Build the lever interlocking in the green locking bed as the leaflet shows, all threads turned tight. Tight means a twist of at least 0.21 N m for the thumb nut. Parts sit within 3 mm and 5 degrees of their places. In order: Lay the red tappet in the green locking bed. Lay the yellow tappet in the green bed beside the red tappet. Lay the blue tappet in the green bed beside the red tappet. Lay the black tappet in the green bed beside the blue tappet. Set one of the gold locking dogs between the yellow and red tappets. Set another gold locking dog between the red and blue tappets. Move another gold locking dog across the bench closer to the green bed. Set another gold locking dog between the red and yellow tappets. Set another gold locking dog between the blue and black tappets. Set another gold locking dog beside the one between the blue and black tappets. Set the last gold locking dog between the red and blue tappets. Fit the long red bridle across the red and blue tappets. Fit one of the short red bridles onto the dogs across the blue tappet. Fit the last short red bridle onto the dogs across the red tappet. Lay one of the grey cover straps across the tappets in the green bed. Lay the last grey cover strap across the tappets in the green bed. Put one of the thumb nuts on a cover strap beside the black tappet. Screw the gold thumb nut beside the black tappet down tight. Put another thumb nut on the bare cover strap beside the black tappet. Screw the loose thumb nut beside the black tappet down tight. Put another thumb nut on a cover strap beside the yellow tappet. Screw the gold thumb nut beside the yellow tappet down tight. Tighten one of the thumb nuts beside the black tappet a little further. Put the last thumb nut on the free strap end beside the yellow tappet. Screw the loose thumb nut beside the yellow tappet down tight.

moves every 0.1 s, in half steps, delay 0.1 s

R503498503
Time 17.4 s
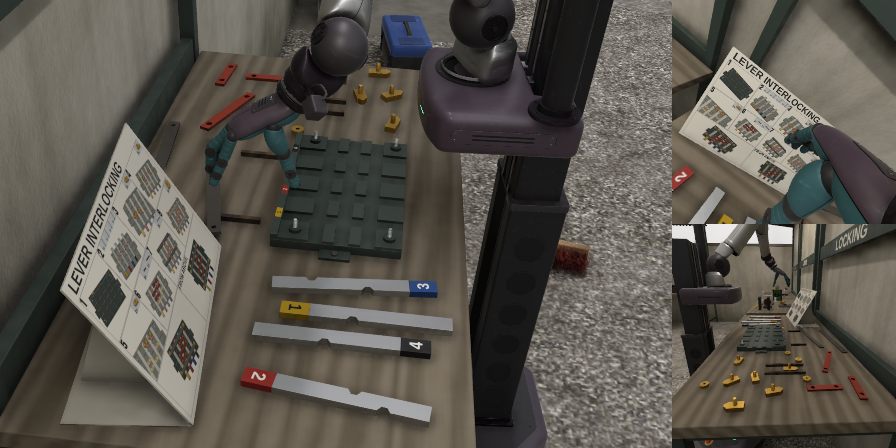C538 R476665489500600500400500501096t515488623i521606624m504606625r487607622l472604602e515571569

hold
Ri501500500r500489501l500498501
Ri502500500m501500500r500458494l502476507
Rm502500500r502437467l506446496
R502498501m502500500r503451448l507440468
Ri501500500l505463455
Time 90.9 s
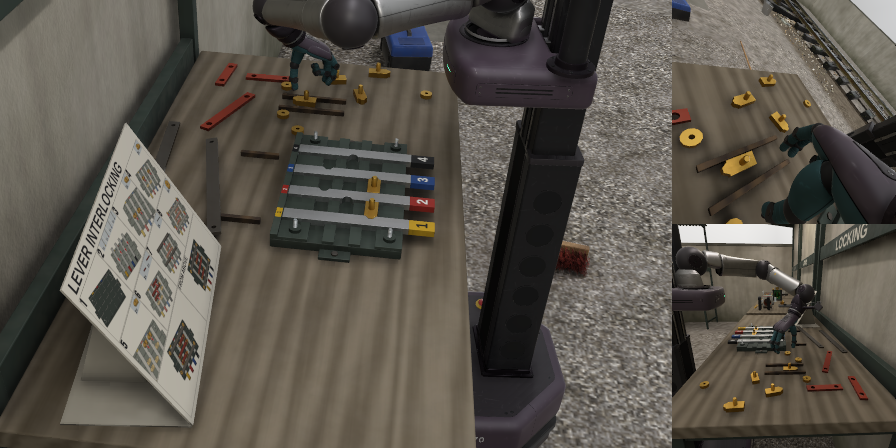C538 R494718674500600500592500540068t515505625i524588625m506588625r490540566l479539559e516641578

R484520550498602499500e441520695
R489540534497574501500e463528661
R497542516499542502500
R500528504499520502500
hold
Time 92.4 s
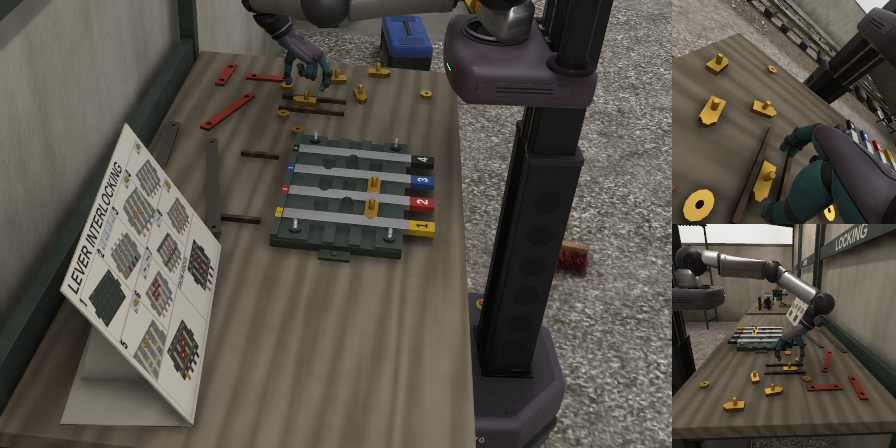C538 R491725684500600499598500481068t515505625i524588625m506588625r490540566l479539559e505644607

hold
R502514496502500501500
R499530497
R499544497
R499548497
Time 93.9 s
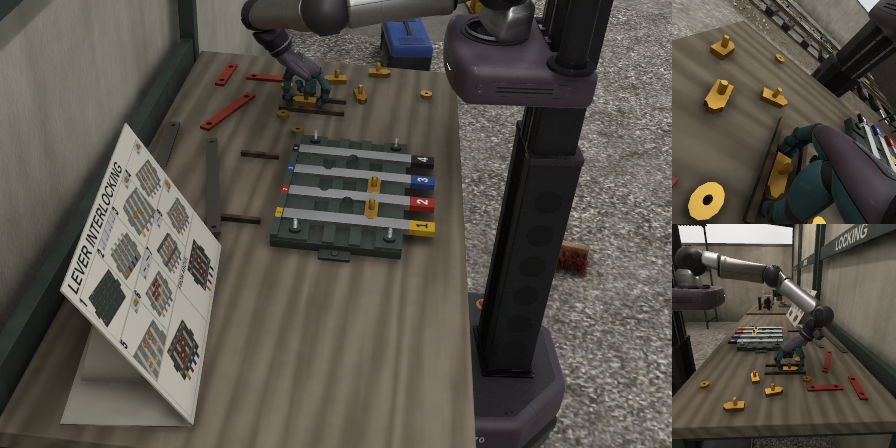C538 R491735684500600500598500481061t515508625i524584625m506584625r490540566l479539559e505649610

Rt500504500i500495500m500495500
Rt500504500i500495500m500495500
Rt500504500i500495500m500495500
Ri500498500m500499500
Rt501513499i500495500m500495499r500500498l500501498
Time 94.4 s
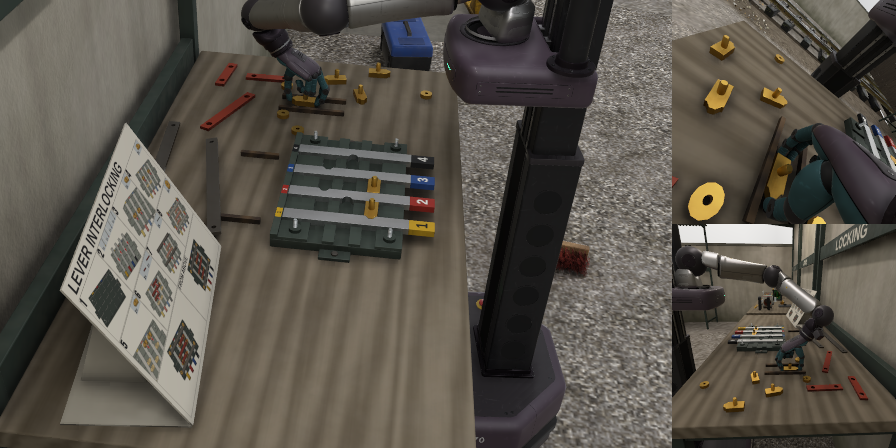C538 R491735684500600500598500481055t515510625i524579625m506580625r490540566l479539559e505649610

Rt501523497i499491499m500491498r500500497l501500497
Rt501524496i499490498m500490497r500500497l501501497
R503488497t501525496i499487498m500487497r500500497l501501498
R504464495r500500497l501501498e495502535
R507438484r500500497l500500498e495486515
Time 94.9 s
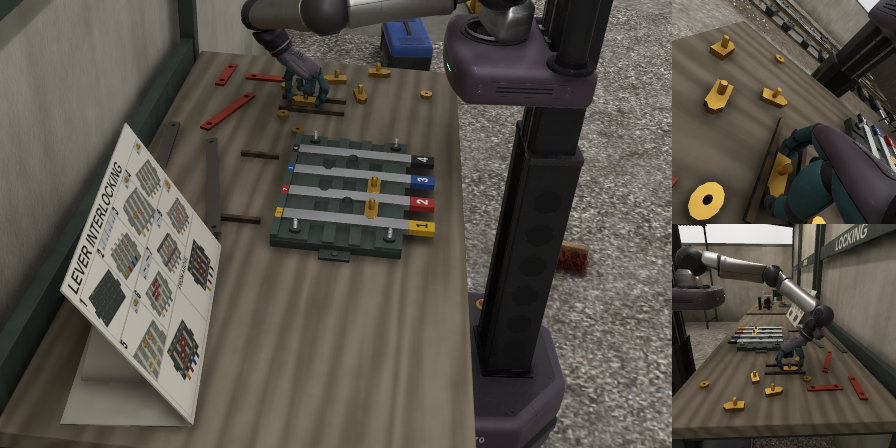C538 R491734684500600500598500481052t515512624i524579625m507580625r490540561l479540555e505648609

R518418464r500500497l500500498e497472492
R530424434e504468462
R545446404r500501497l500501498e513472438
R554480384e523490425
R555510382e525504430
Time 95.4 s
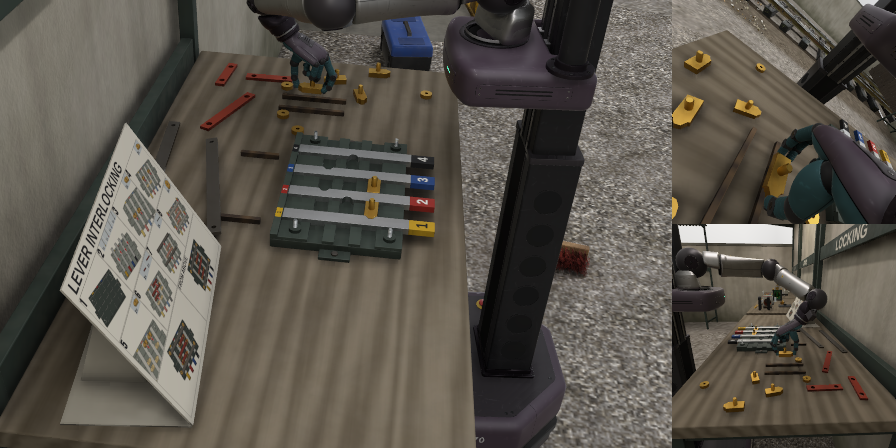C538 R497721670500600500598500481052t515512624i524578625m507579625r490541557l479541552e509640593

R547538401t502525496r499501499l500501499e522524451
R536560429
R522564455
R515564476r500502499
R508550488
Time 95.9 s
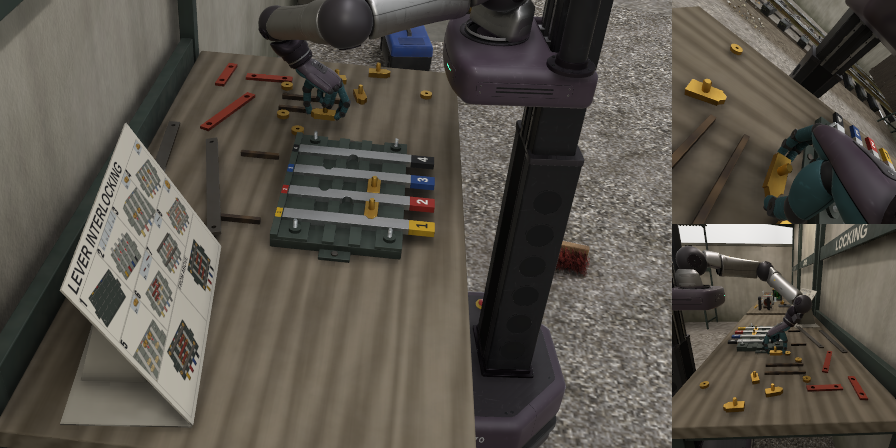C538 R503731656500600500598500481052t515512624i524578625m507579625r490542556l478542551e514644581

R505530494
hold
hold
hold
R502502496t501519497i499491499m499491498
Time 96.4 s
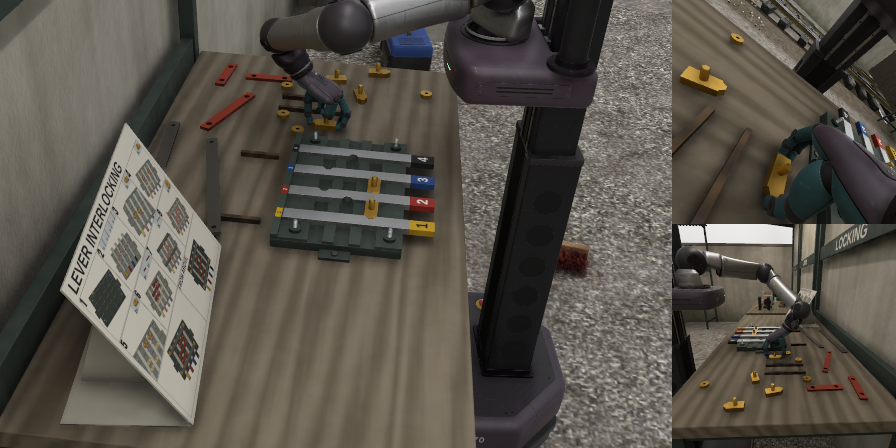C538 R504735656500600500598500481052t515512624i524578625m507579625r490543556l478542551e514646582

Rt500506500i500497500m500497500
Rt500499500i500501500m500501500
Rt500497500i500503500m500503500
Rt500496500i500505500m500505500
Rt500493500i500509500m500508500r500498503l501498502
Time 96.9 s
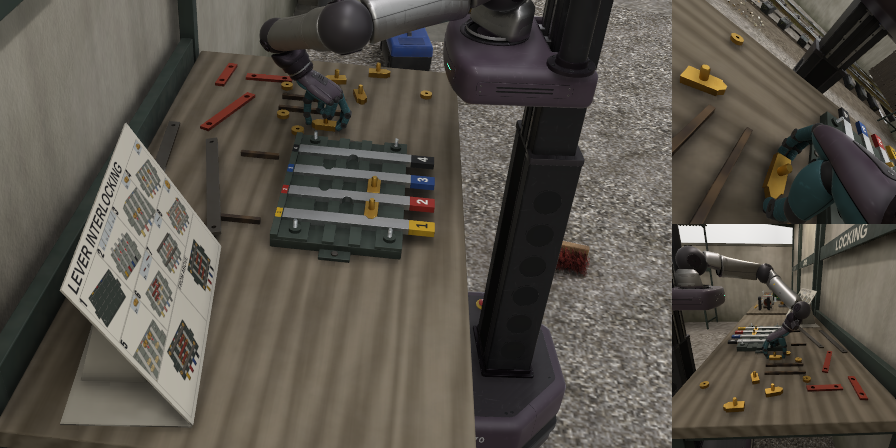C538 R504735656500600500598500481057t515509625i524581625m506582625r490543556l478542551e514646582

R503500497t500496500i500507500m500506500r500496505l500499503
Rm500503500r500499505l501498506
R503496499t500501500r500500503
R501480498r500500502l500500503
R502460496r500500502l500500502
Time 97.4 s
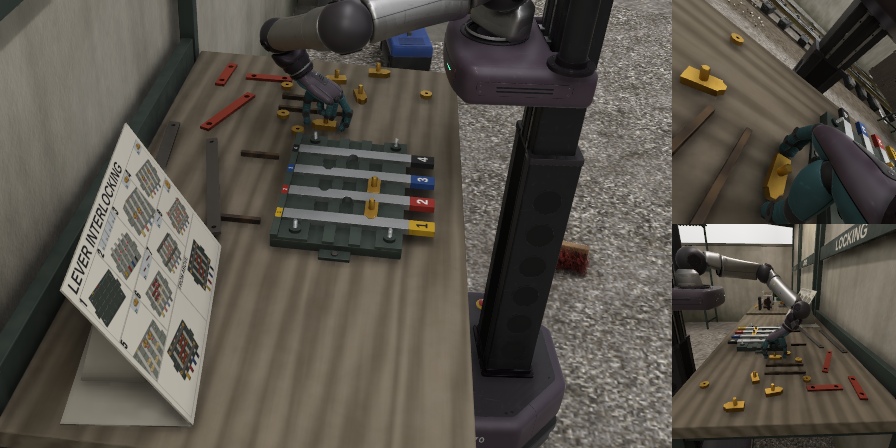C538 R504735656500600500598500481068t515505625i524589625m507589625r490541562l479540557e514645582

R502444496r500500502l500500502e488488523
R503442497r500500502e488488521
R503458497r500500502e487496525
Rr500500502e484502530
hold
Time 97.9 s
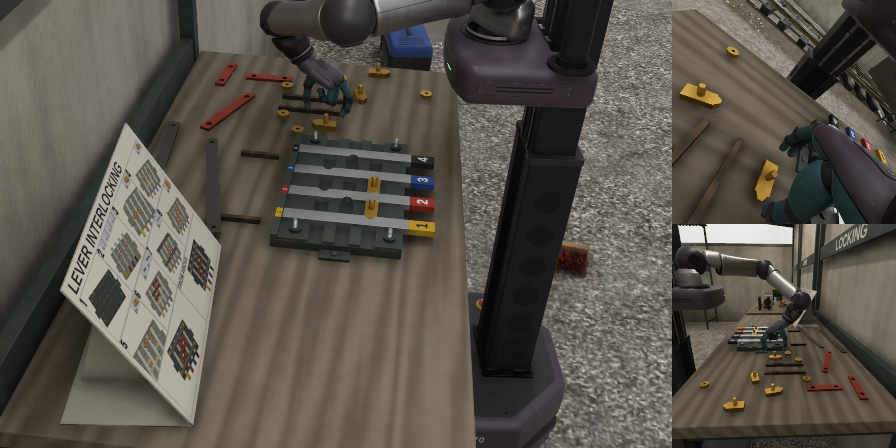C538 R504725656500600500598500481068t515505625i524589625m507589625r490541565l478539559e515641580

hold
hold
hold
hold
R504478500t500505500i500494500m500494500
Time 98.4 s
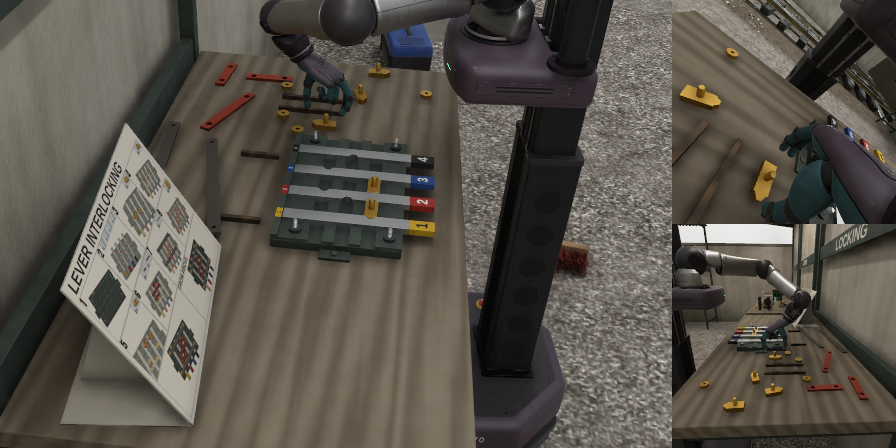C538 R504725656500600500598500481068t515505625i524589625m507589625r490541566l478540559e515641580

R508458510500492500500t500511500i500488500m500488500
R526454545502468501500t500511500i500488500m500488500
R545470586502440501500t500510500i500490500m500493500e484514530
R561486617500418500500t500503500m500495500e483530532
R570496632500406500500t500503500m500496500e481536537
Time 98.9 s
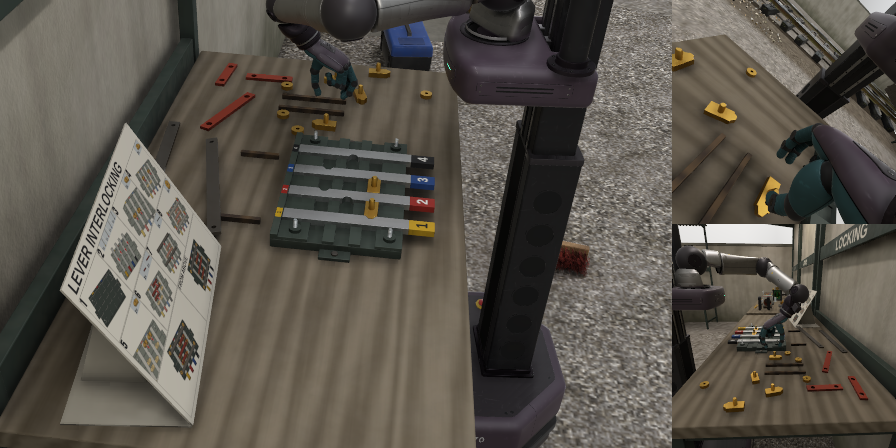C538 R509718667499600500600501508041t515518625i524573625m506575625r490541566l478540559e515639579

R572498638501402498500t500500499m500499500e478530545
R573498640503402499500t500507499i499496500m500497499r500500499e472522558
R573500640503402499500t500502500i500499500m500499500r500499500e463504578
R572500638504404500500t500506499i500497499m500496499
R566500622504414500500t500499500i500502500m500501500r500500501e451434629
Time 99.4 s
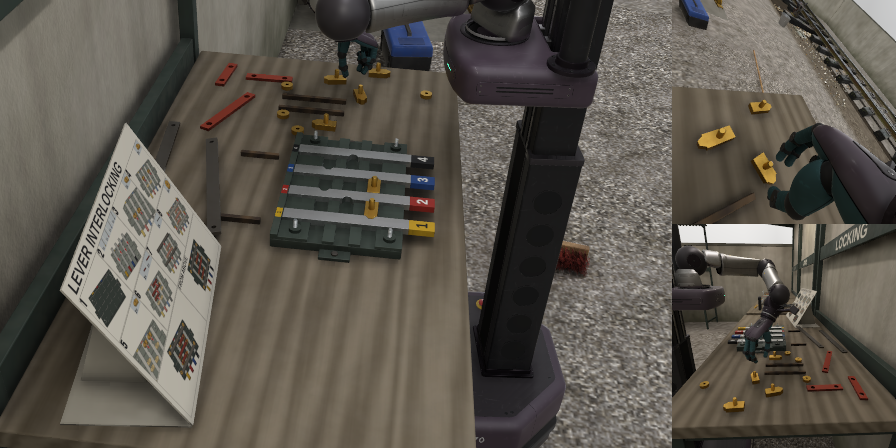C538 R523718696499600499572501570033t515523624i524570625m506571625r490540566l478539559e511638587

R557498602504430500500e456394651
R551500587504440502500e474352690
R553508572502450501500e511322739
R553514557500462500500e555316768
R548508544501470498500e590350753
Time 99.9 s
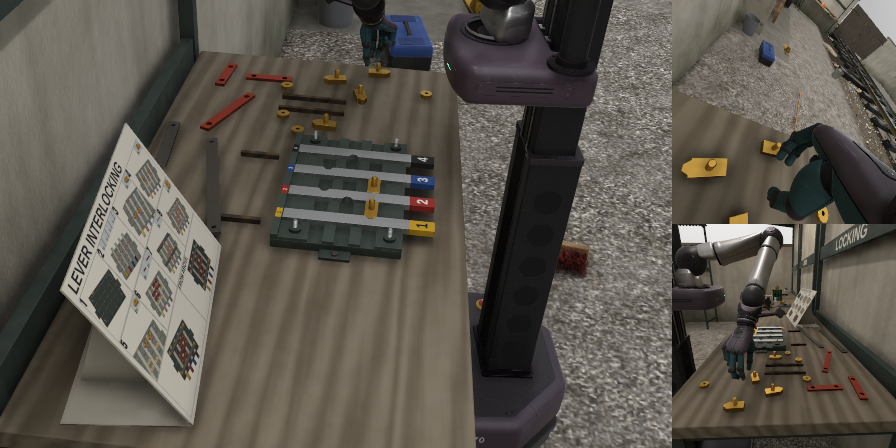C538 R533719713501600498538501593036t515522624i524572625m506572625r490540566l478540559e507612615

R532498541502472501500e600406703
R529498537504474502500
R528502535504474502500
R526506536502474501500
R522512534502474501500
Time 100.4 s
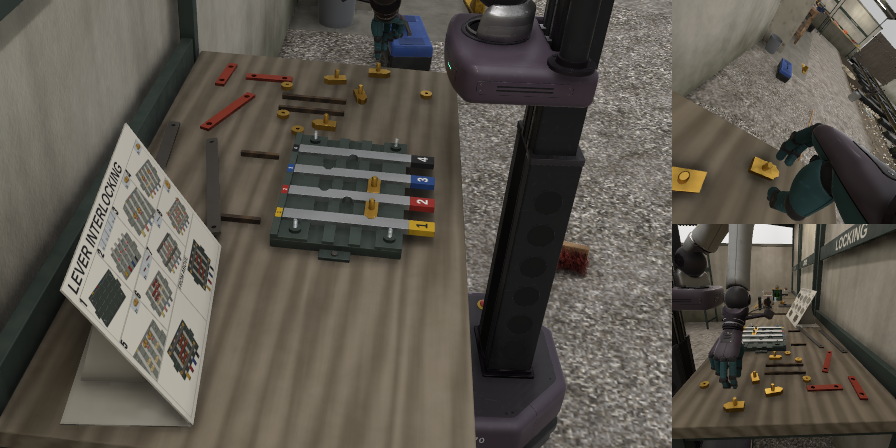C538 R537719722501600500519500598036t515522624i524572625m506572625r490540566l478540559e532583659

R520528529501478503500
R517540521501484503500
R513534510
hold
hold
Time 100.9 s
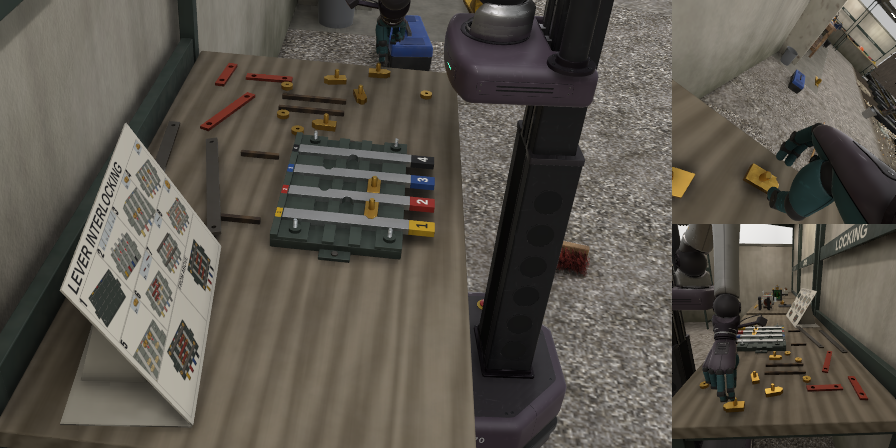C538 R540724727500600500506500600036t515522624i524572625m506572625r490540566l478540559e543586675

hold
hold
R505518498498500499500
R504532500
R503548499498498499500
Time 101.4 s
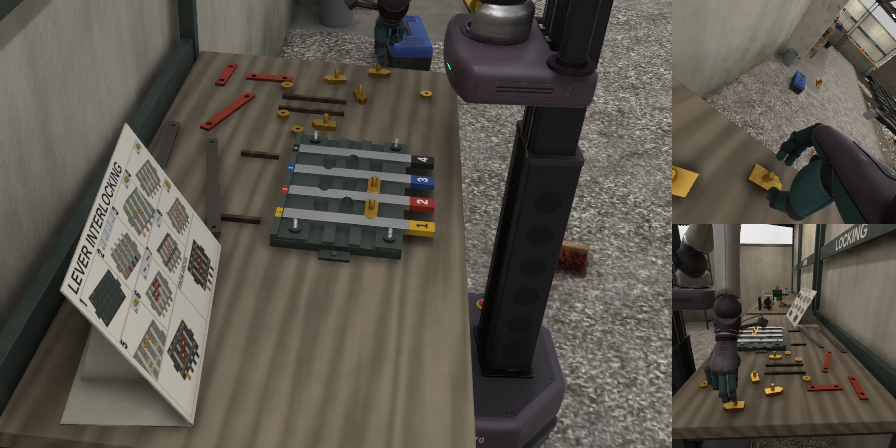C538 R539726727500600500505500600036t515522624i524572625m506572625r490540566l478540559e542587676

R504552500
R506548496
R506540496
R508526497
hold
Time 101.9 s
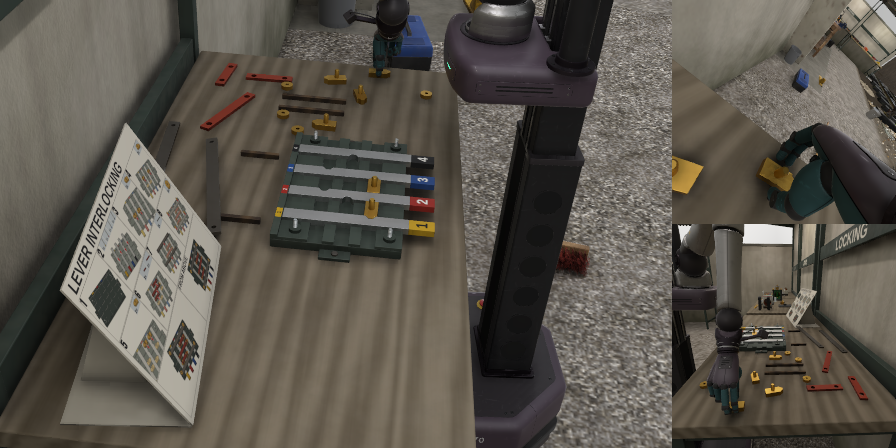C538 R538735727500600499505501600036t515522624i524572625m506572625r490540566l478540559e540595680

hold
hold
R508502497
hold
hold
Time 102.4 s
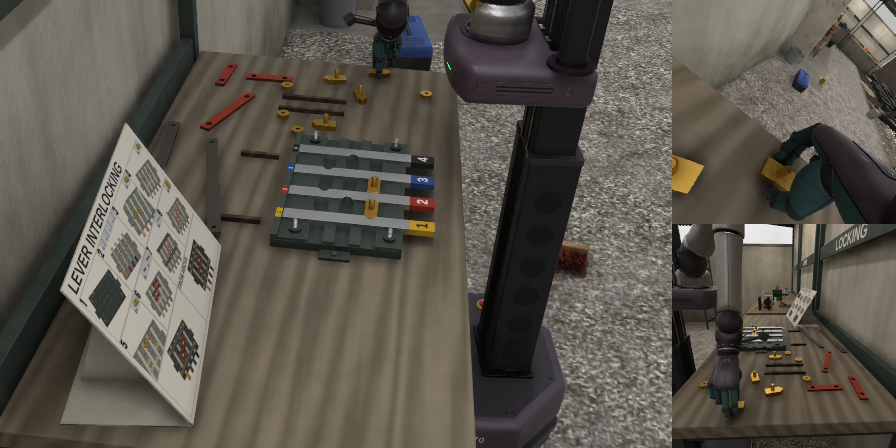C538 R538735727500600500505501600036t515522624i524572625m506572625r490540566l478540559e540596681

hold
R508502497
hold
hold
R508502497t500504500i500495500m500496500
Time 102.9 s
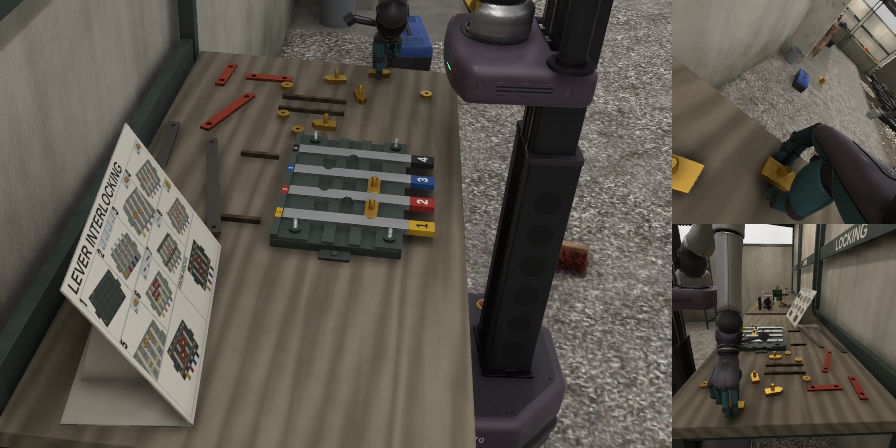C538 R538735727500600499505501600036t515522624i524572625m506572625r490540566l478540559e540596681

hold
Ri500495500m500496500
Rt500503500i500495500m500496500
R508502497t500503500i500495500m500496500
Ri500499500m500496501
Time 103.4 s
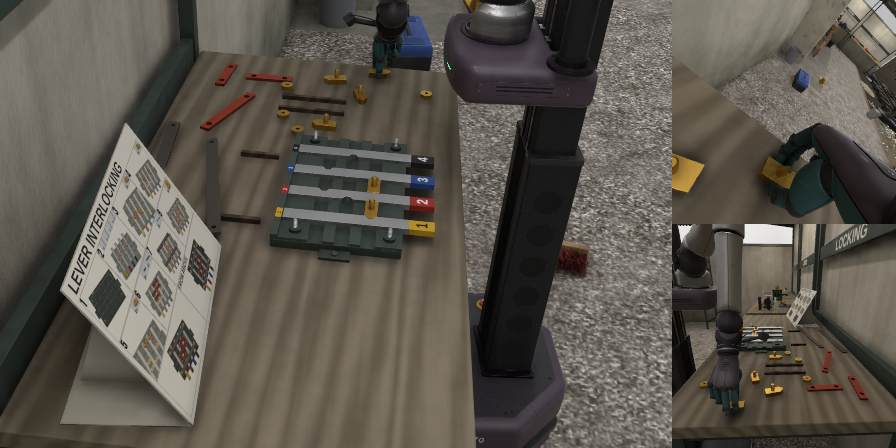C538 R538735727500600500505500600025t515526624i524566626m506567625r490540566l478540559e540596681

Rt500498500m500495500
Rt500509498i499494498m500496498r500500499
Rt502520494i499489497m499492496r500500497l500500498
Rt503529490i498486495m499489494l501500497
R508488497r500500497
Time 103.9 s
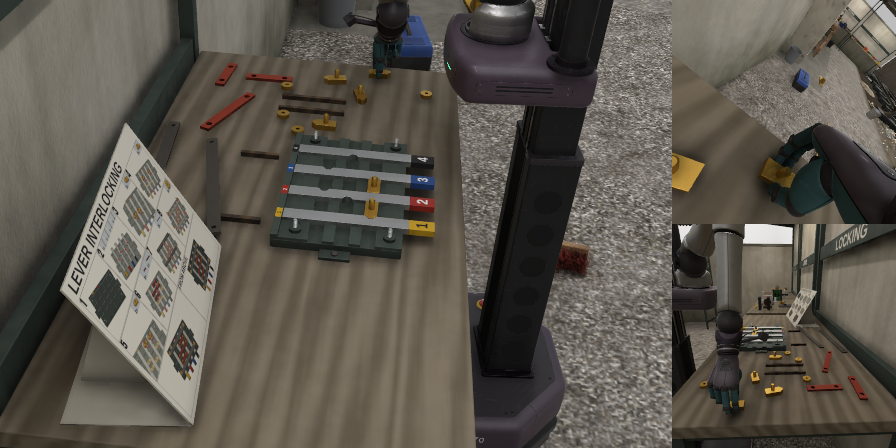C538 R538735727500600499505501600021t515528624i524563625m506564625r490540564l479540557e540596681

R508466497i498486496r500500497l501501498
R506436487501498498500r500500497l500500498
R503412469501492498500i498485495r500500497l500500498
R498412436500484500500
R492432400500474500500m500488495r500501497l500501498
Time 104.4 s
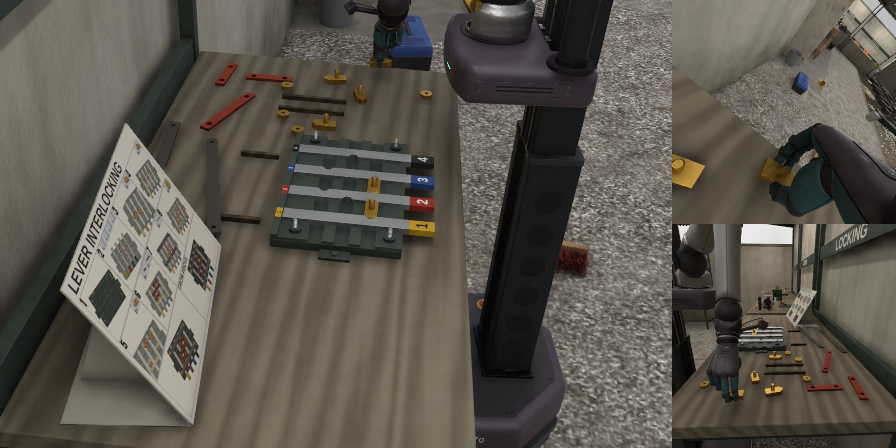C538 R538723723500600500501500600020t515528624i523563625m506564625r490540560l479540554e543584673

R488460370500466500500e496466456
R483482352500460500500e483486464
R483494343500458500500r500501498l500501498e472502470
R480500340500458500500e460510467
R481502338500458500500
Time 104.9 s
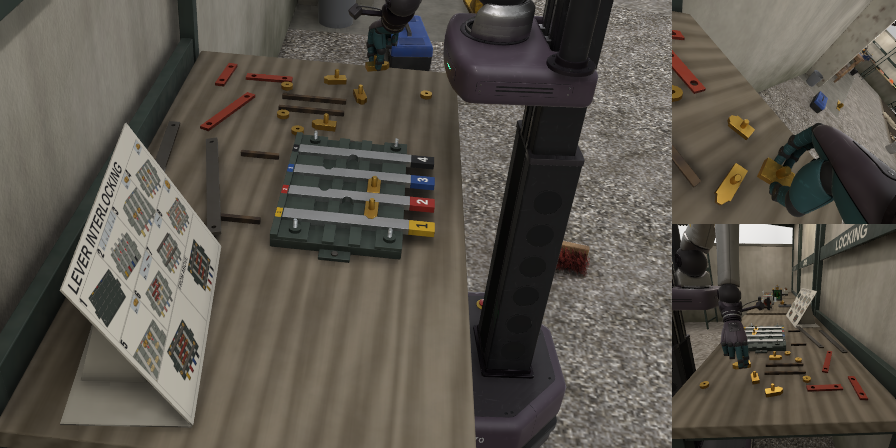C538 R533717694500600500474500597020t515528624i523563625m507564625r490542557l478542551e542577665

R481504338500456500500r499501499
R481504338500456500500
R481504338500456500500
R481504338498458499500
R481504338498458499500
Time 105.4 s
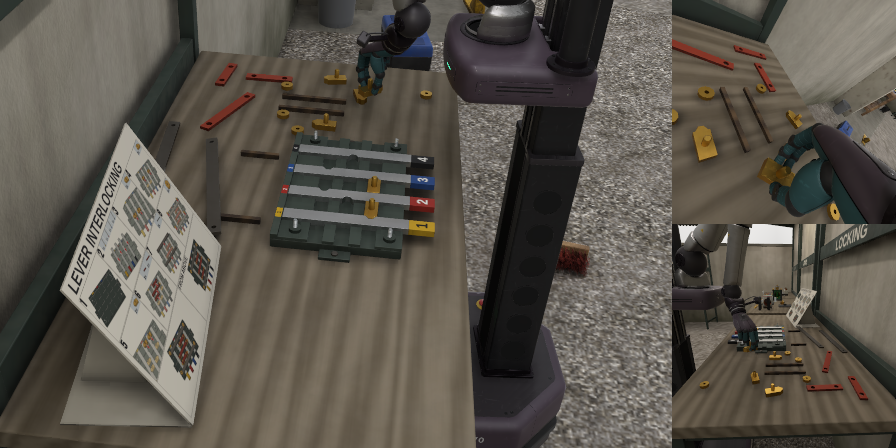C538 R528717661500600501445500584020t515528624i523563625m507564625r490542556l478542551e528582651

R480504335497458501500e457518415
R480504335499458502500e465514412
R481504333499456502500e477508411
R481504333500456500500e488502409
R479502333498456499500e498496416
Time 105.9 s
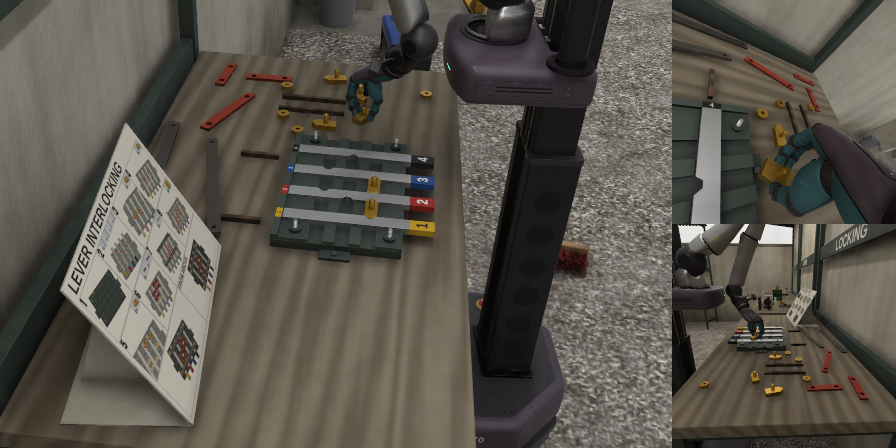C538 R524717632500600500424500565020t515528624i523563625m507564625r490542556l478542551e520586633

R478502334498458499500e506492424
R478502334498458499500e511490432
R480502335500458500500e514492440
R480500335500458500500
R480500335499456502500
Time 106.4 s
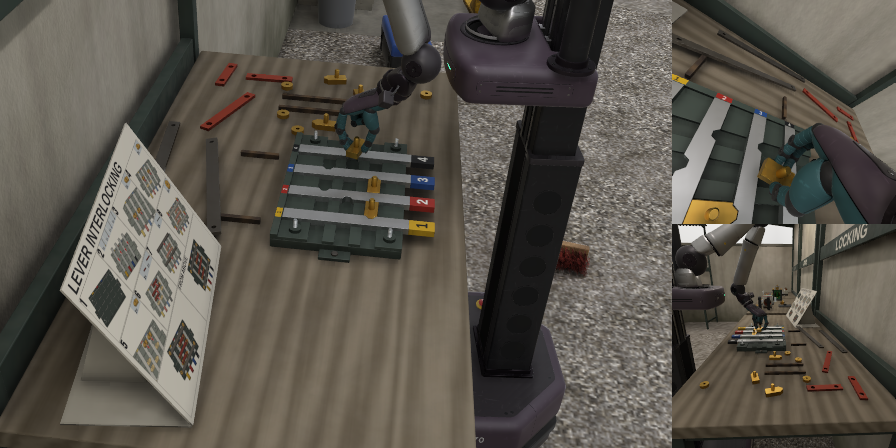C538 R519717595500600501407500536020t515528624i523563625m507564625r490542556l478542551e521587606

R479506342496458500500
R481516351493460501500
R485532382486468502500
R491548423479480504500
R497550463478490501500
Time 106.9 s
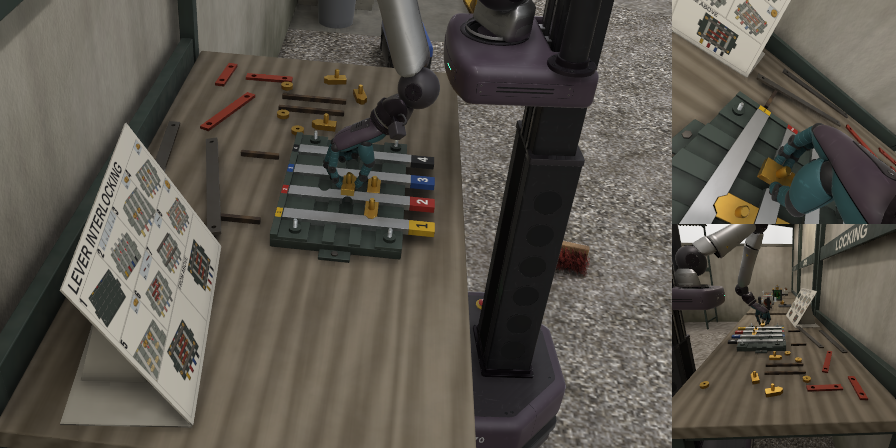C538 R515721568499600495401500511020t515528624i523563625m507564625r490542556l478542551e521592595

hold
R502516496
R504506495497500501500
hold
hold
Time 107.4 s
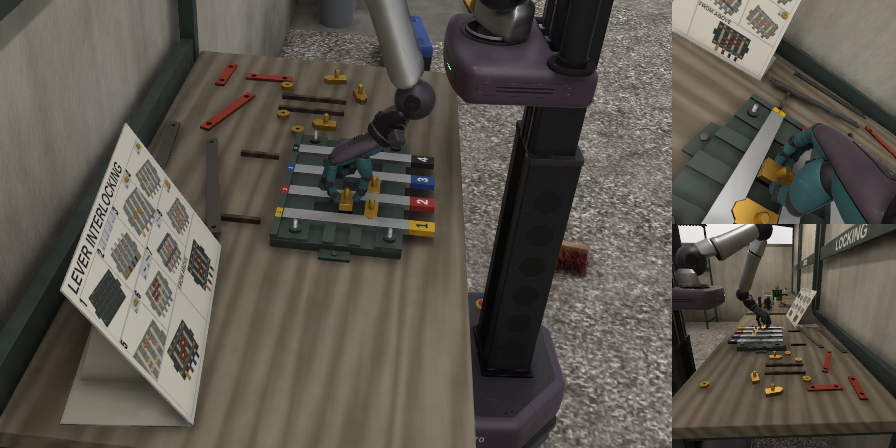C538 R515726566500599488400501509020t515528624i523563625m507564625r490542556l478542551e517597596

R501506498499504502500
R503510499501508503500
R502510501501508503500
R503510499
R502510496506502501500
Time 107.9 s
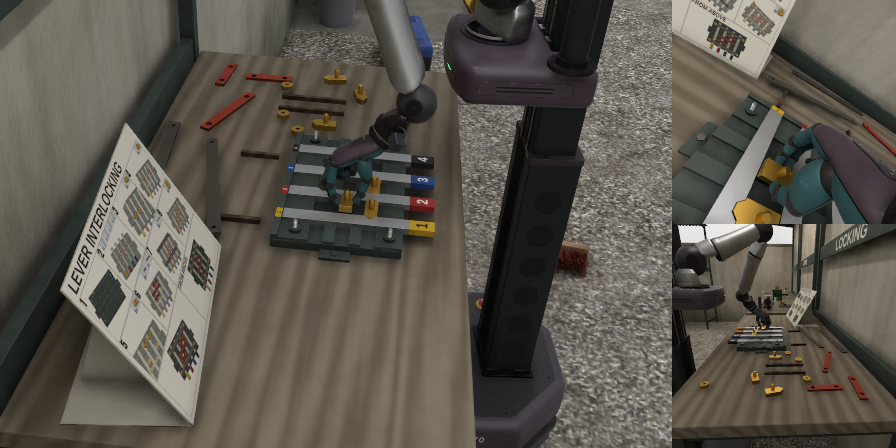C538 R515727567498599488401499513020t515528624i523563625m507564625r490542556l478542551e517599595

R502510495513502499500
R501514492520502500500
R502516490521500498500
R501512492
R501506494507500499500
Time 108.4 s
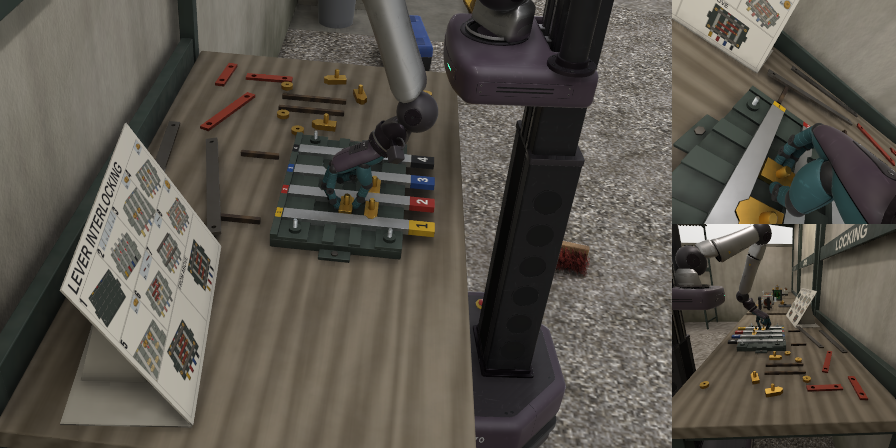C538 R515729566499600499401499513020t515528624i523563625m507564625r490542556l478542551e518600589

hold
hold
hold
R502506496t502520494i499489497m499491497
Rt501507498i500496499m500497499
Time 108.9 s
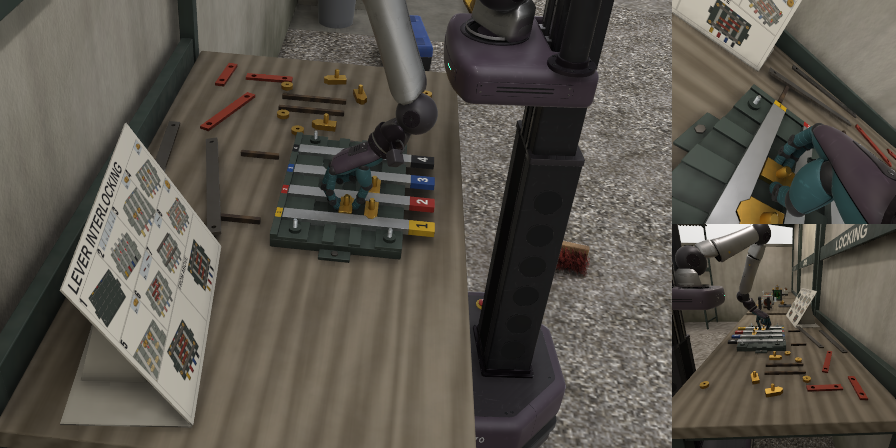C538 R515729566499600500401499513020t515528624i524563625m507564625r490542556l478542551e519600589

Rt500499500i500501500m500501500
Rt500497500i499503500m500503500
Rt500495500i499505500m500505500
Rt500493501i500509500m500507500r500500503l500498504
Rt500492501i500509500r500499503l500499503
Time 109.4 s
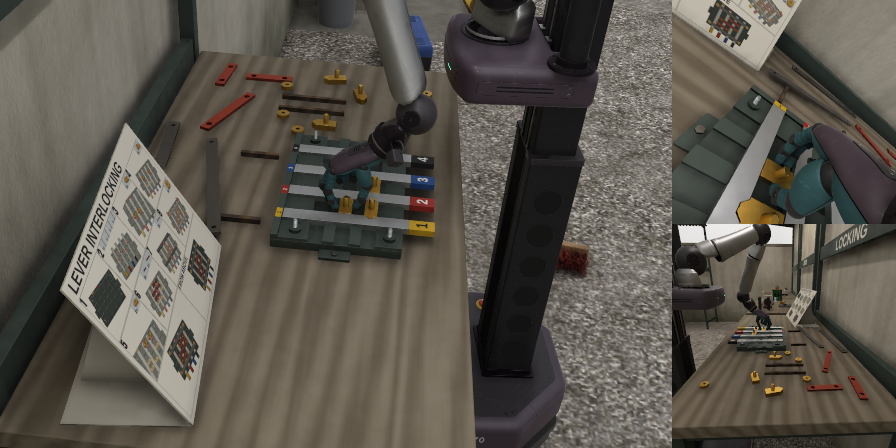C538 R514729566499600500401499514029t515525623i523568625m507570625r490542557l478541552e519600589

Rt500492501i501508500m499504500r500498507l501498505
R503502497t500492501i500502500m499501500r500499504l501500503
R503482497i500498500l500500503
R502458505500496500500t500494501m500499500r500500502l500500502e505450557
R496440533500480500500t500501500e510422590
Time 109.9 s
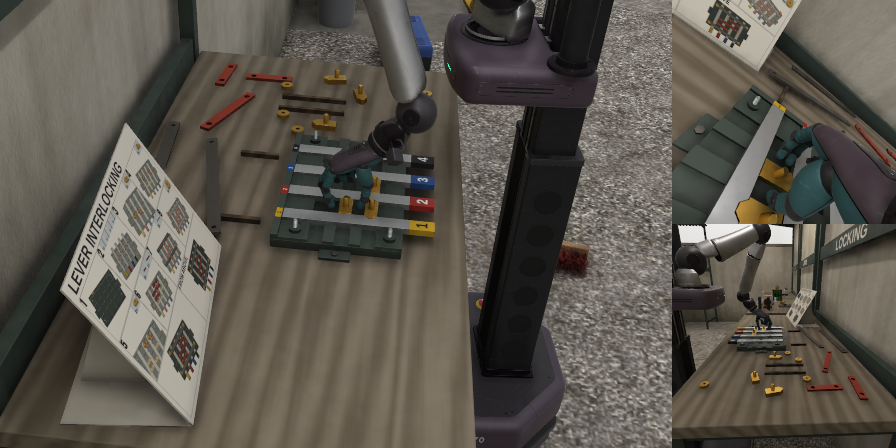C538 R514727566499600500401499513041t515517625i523573625m506573625r490541563l478540557e520597590

R492438571501462498500t500504500r500500502l501500501e511412626
R488456609501446498500r500500502l501500501e502426657
R488478628501436498500e496450685
R489494637500430500500l500499501
R491502636498428499500
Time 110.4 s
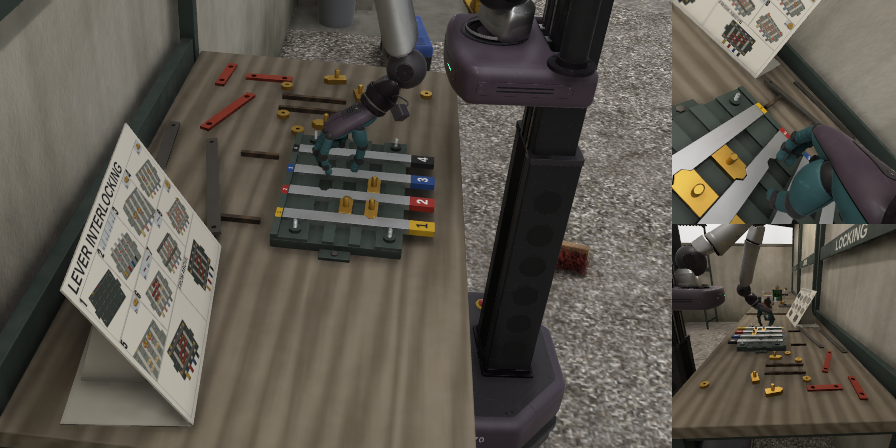C538 R511718588500600500403500477037t515521625i523573625m506572625r490541565l479539559e521584616

R494502631500428500500
R494502626500432500500
R494504616500436500500
R496504592500448500500
R498506567500460500500
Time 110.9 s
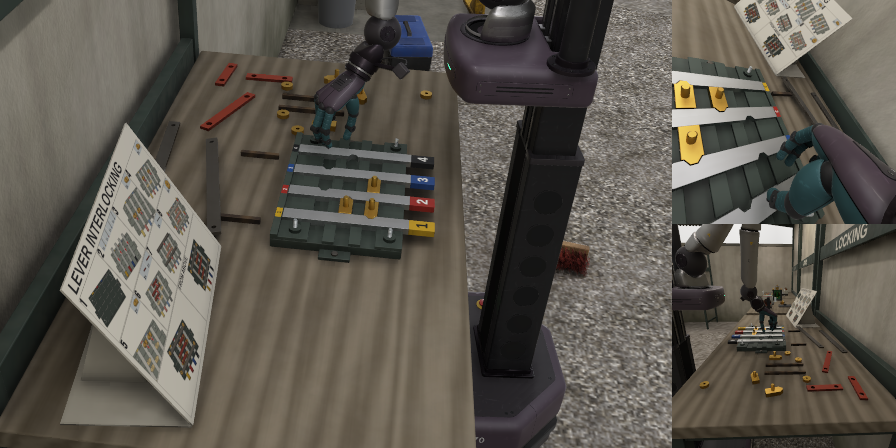C538 R509718614500600499423500436037t515521625i523573625m506572625r490540566l478539560e531581654

R500506544500470500500
R504508530498474499500e584562660
R510512522497474497500e610602694
R505514528499476497500e645650723
R494506543502478501500e701716742
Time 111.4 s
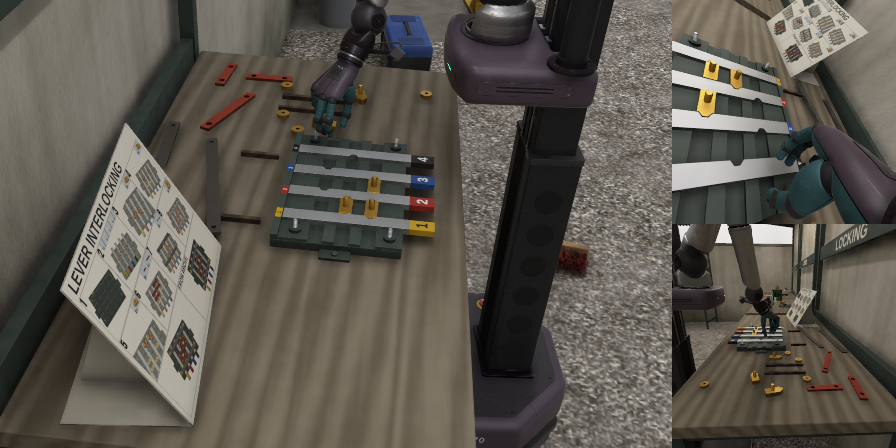C538 R509719624502600498438500422037t515521625i523573625m506572625r490540566l478539560e545588679

R487500562504474506500e725754717
R488498576504466506500e714760669
R490496585500460504500
R492498595499450502500
R491504612498440499500
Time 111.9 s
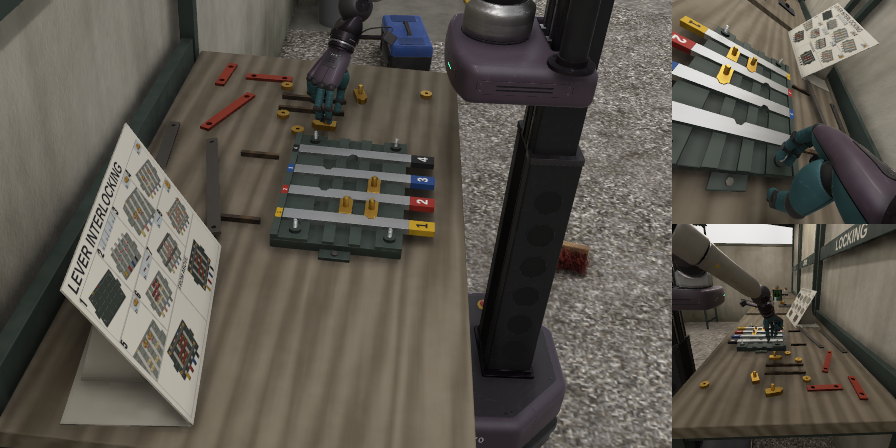C538 R506719641500600500458500409037t515521625i523573625m506572625r490540566l478539560e582625709

R493520609498442499500
R498538578498456499500e487586501
R501544542500474500500e475566497
Re473546497
R503516503
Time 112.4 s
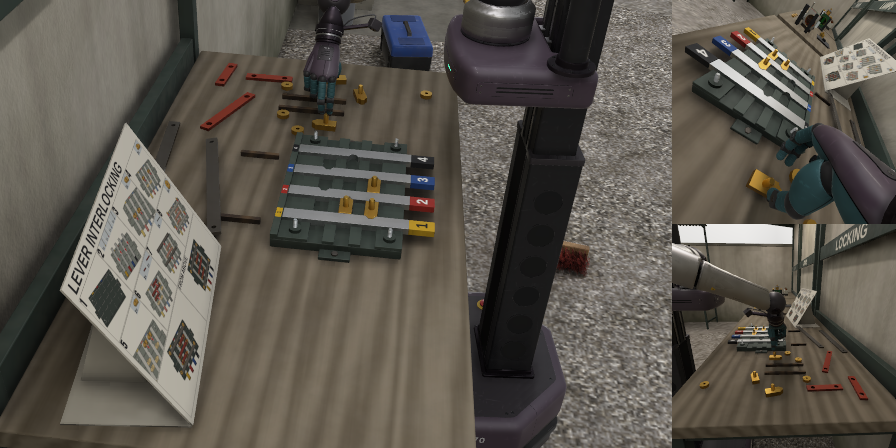C538 R505724655500600499485499401037t515521625i523573625m506572625r490540566l478539560e585638709

hold
hold
R501502498
R501504498
R498522499
